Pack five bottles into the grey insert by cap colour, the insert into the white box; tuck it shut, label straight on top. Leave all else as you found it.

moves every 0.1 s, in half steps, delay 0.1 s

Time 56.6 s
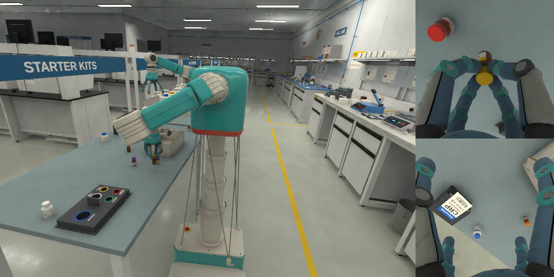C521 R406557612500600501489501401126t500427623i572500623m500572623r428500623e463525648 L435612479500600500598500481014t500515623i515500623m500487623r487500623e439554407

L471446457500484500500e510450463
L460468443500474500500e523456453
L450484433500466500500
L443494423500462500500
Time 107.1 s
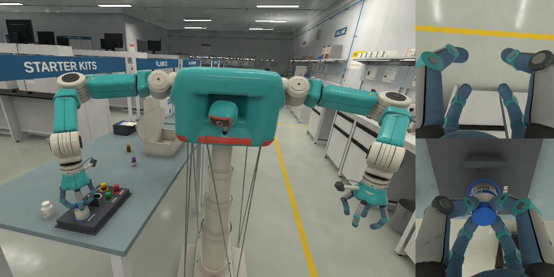C521 R396617389500600500558500418022t500482623i517500623m500517623r481500623e373531450 L619609373500600501440500580054t500534623i534500623m500466623r467500623e660533428

R500508500m498483491
R501508502m498483492
R500508503m498483492
R500506500m498483491
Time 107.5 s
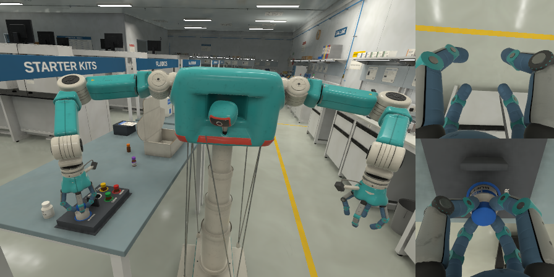C521 R396619389500600500558500418022t500482623i517500623m500517623r481500623e373533449 L619609373500600501440500580054t500534623i534500623m500466623r467500623e660533428

Rm498483491
Rm498483492
Rm498483492
Rm498483492
Rt500506497i491500496m499490496r510500496
Rt500501500i499500500m500499500r501500500
R500496503t500499500i501500500m500501500r499500500
